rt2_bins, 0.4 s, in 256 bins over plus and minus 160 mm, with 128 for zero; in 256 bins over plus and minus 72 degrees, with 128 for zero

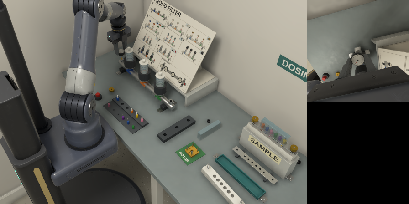R 459 328 912, 0 -1 -100, 100 7 0, 38. Base. Camera -233 -850 1892, 43 57 -70, 79 -61 -1

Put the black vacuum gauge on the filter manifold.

0 128 128 119 128 128 128 190 128 128 128
